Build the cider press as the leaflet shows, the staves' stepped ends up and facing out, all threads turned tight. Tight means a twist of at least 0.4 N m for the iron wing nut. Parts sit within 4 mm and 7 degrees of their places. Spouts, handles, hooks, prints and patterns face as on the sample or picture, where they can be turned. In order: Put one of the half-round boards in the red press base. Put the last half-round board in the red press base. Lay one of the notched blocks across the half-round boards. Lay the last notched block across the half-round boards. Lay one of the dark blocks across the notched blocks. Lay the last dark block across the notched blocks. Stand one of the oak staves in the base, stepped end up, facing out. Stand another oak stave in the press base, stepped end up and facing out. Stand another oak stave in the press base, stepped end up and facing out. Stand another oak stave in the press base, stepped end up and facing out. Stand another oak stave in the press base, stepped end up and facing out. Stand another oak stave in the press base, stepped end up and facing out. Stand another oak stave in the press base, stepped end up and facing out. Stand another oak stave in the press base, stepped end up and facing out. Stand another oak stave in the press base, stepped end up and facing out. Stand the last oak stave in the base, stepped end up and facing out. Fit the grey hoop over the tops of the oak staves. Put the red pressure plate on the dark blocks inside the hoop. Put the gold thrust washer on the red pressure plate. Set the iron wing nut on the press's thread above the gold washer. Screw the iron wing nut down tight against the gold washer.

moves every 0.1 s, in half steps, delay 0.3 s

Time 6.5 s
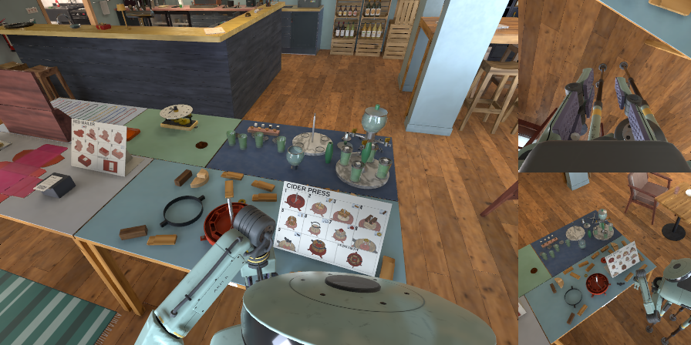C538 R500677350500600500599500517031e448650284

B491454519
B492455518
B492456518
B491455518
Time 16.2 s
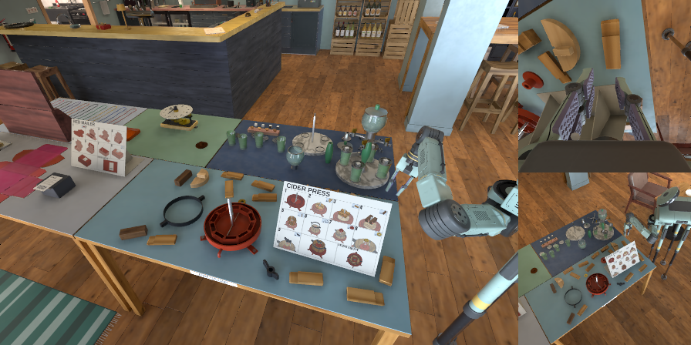C538 R633697466471595495572519433031e625654384

R471518517493538508500e495512497
R470518519495536509500e492520498
R471518517495536509500e492522498
R471518517494536506500e493520496
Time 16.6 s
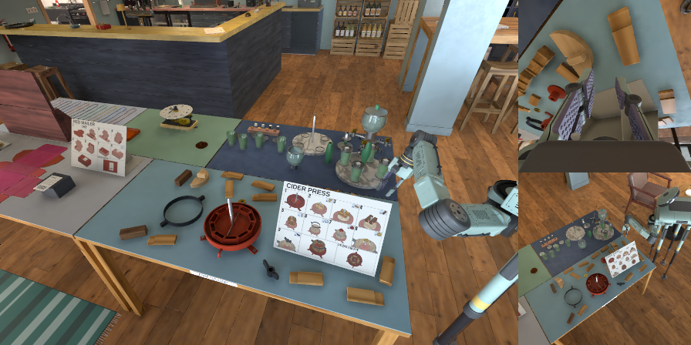C538 R626701470465594498550517415031e625653384

R472518516494536506500
R474520517493536508500
R474520517493538508500
R474518517493538508500
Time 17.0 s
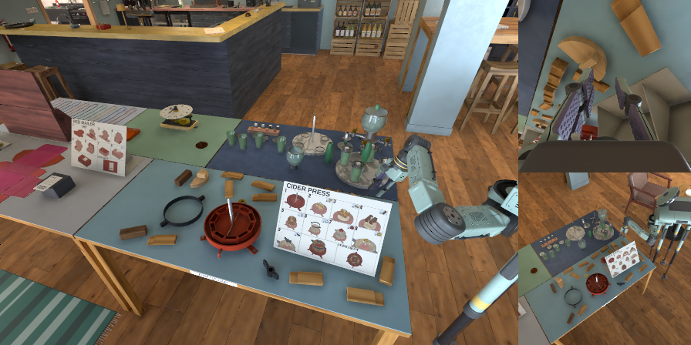C538 R620705474461592504524515404031e624658383

R475518515494536506500
R477518514496536507500e502516489
R478520513496536507500e504514486
R481520512494536506500
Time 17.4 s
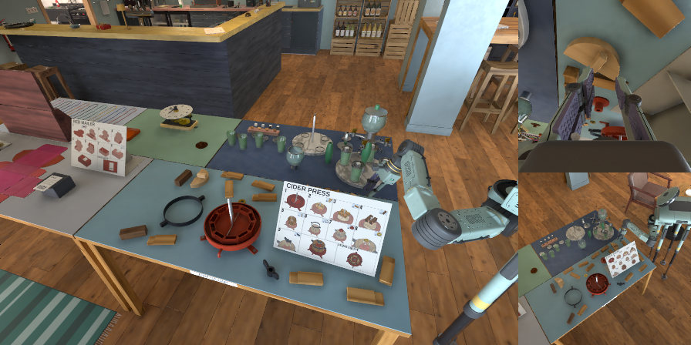C538 R614709478458590511496510401031e623663382

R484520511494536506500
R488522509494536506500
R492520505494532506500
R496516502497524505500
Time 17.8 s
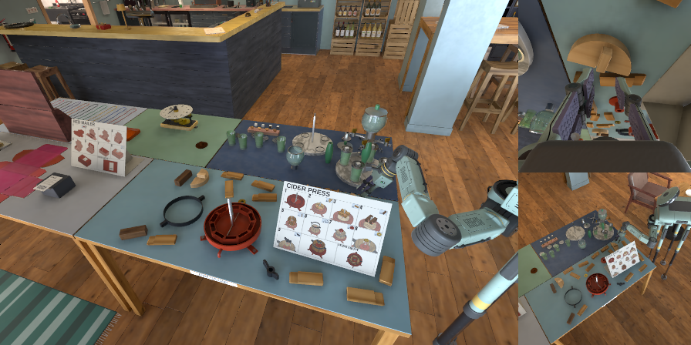C538 R609714481458589518469505405031e623666380

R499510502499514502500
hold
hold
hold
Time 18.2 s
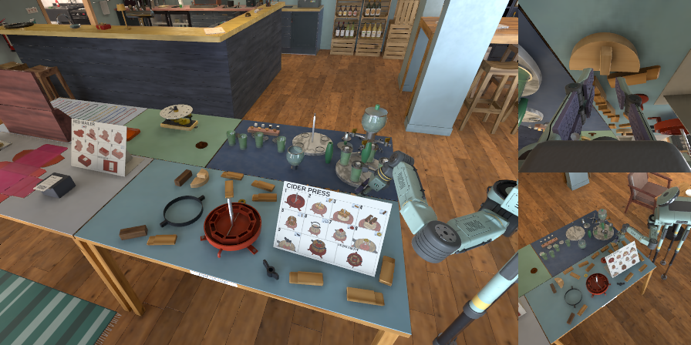C538 R608718482460588524449500414031e624670377

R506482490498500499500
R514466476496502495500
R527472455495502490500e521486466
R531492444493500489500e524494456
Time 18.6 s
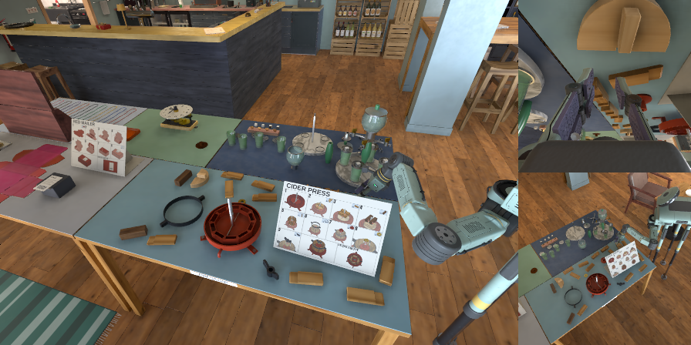C538 R608718482460588524448500414031e624669377

R525518454493500491500e518506466
R514538476497500493500e509516482
R505530491498500496500
hold
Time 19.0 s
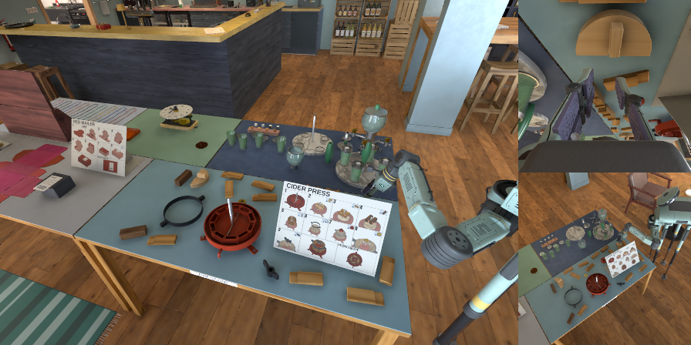C538 R613713472466592521448500415031e628668369

hold
hold
R505512491
R509524482500502500500
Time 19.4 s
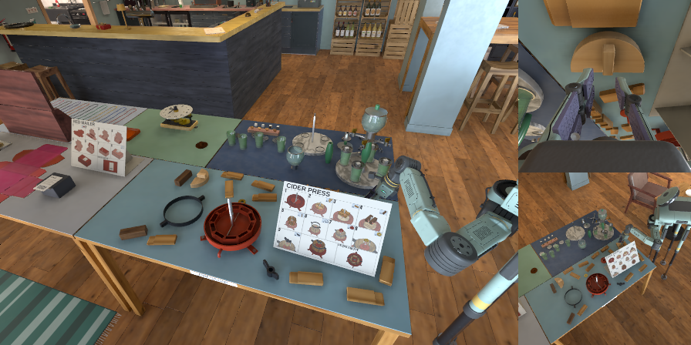C538 R615718470468593520447500415031e629670368

R507532485
R502534497
R500534500
R500526500
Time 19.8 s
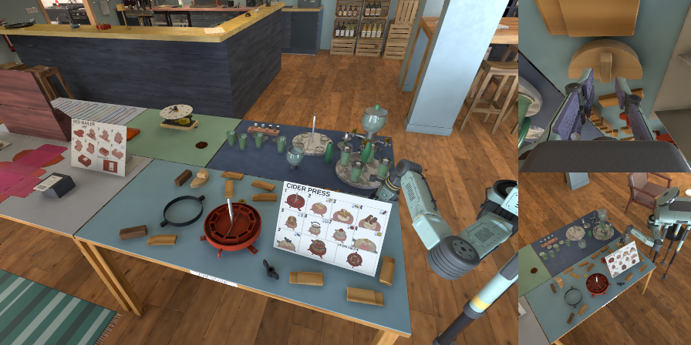C538 R616722468468593520447500415031e630672365

R500514500
hold
hold
R500500500500500500470
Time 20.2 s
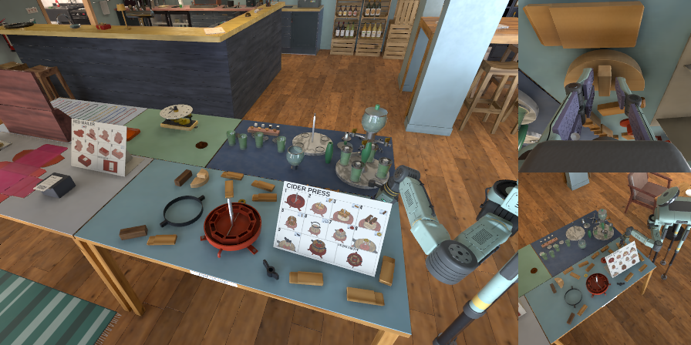C538 R616728468468593520447500415031e630675365

hold
hold
hold
hold
hold
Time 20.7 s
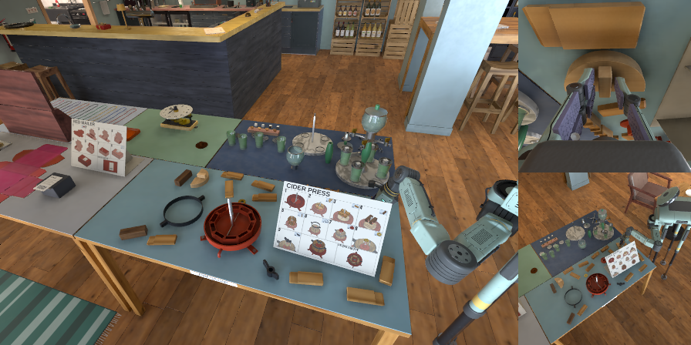C538 R616728468468593520447500415022e630676365

hold
hold
hold
hold
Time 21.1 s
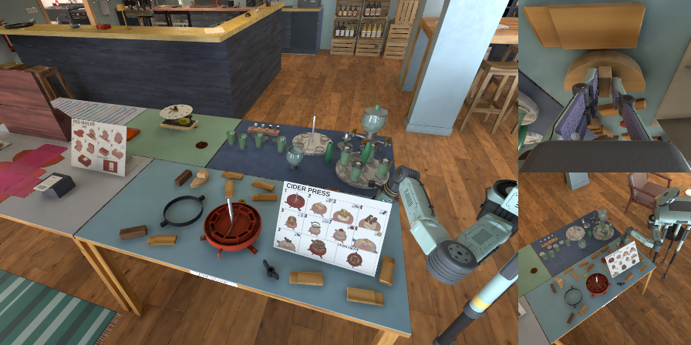C538 R616728468468593520447500415018e630676365

R500474500500498500500
R498444499500496500500
R493416500502492501500e504456505
R487400502502488504500e505444510
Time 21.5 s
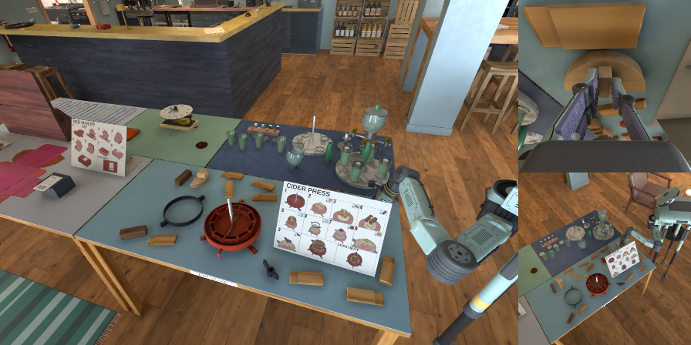C538 R616726468468593520447500415018e630675365

R481392500504482505500e507440516
R476394502504480505500e508442514
R471398499503480507500e508446514
R467400497505478508500e511448513
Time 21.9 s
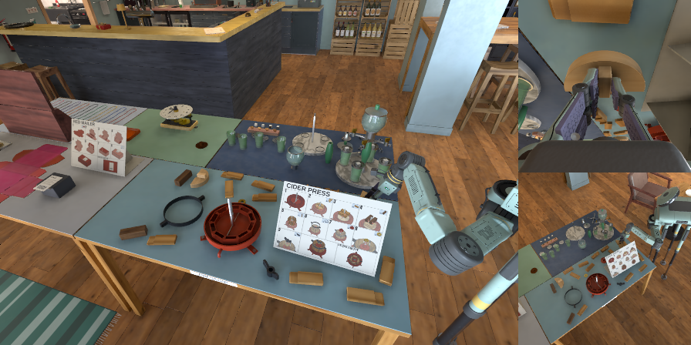C538 R613706468465592518455500411018e631664367

R463402492505476508500e513448513
R457402486505476508500e516450512
R452408478504474505500e509468512
R447412468504472505500e499486513
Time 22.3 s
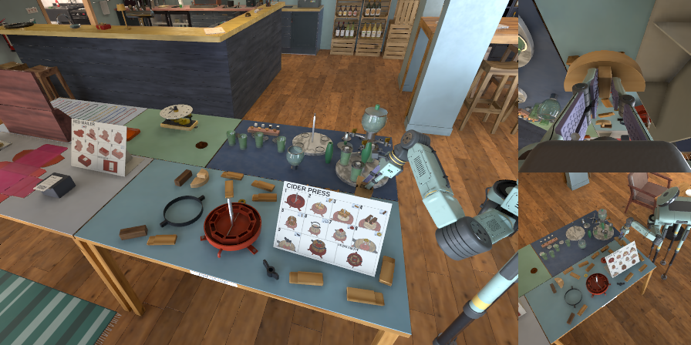C538 R606684467458590515470502404018e633652370

R441424458504470505500e498494508
R434436446504468505500e500498500
R429454436503468502500e507496492
R426470430503468502500e513494487
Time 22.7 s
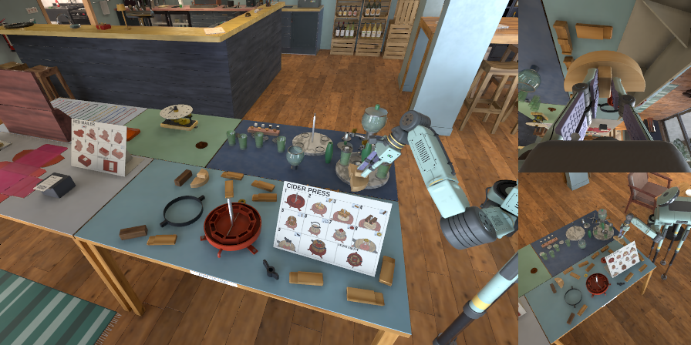C538 R595665460453588508490504401018e634648373

R426486425502468501500e512498484
R424498424503468499500e508502486
R423514426501468498500e504504489
R426526430499468497500e500510493
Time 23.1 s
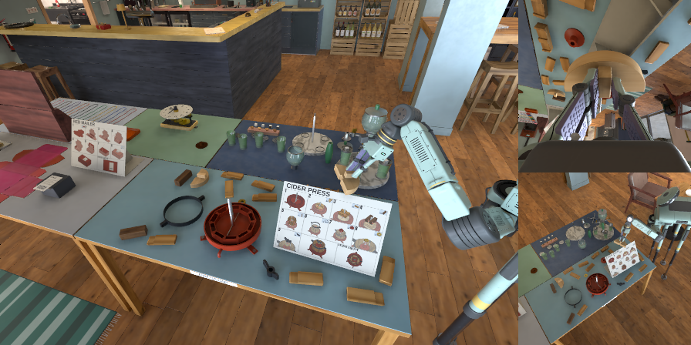C538 R579658445452588499514507401018e635647371

R426538432500470496500e492518498
R427546435500470496500e489518503
R427552440499468495500e485518510
R429556443497468493500e480518518
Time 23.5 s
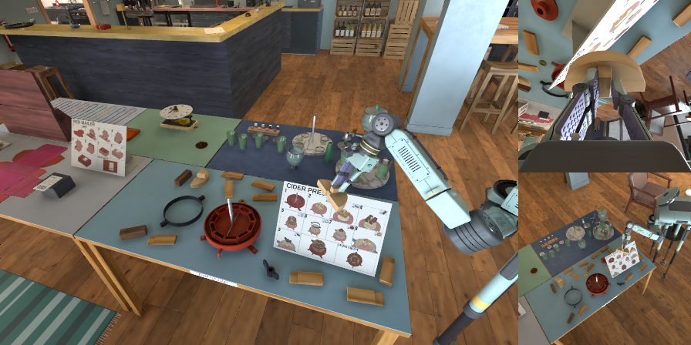C538 R563663430456589489537507408018e635649370

R431562447498470492500e477522523
R435562449498472492500e476522528
R441554458499476495500
R451544466498480496500
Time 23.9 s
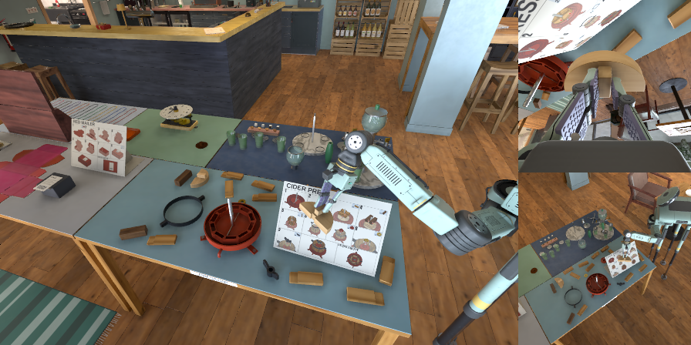C538 R548675417466592479559503419018e630653373

R472526481498488499500
R491510495
R501500503
hold
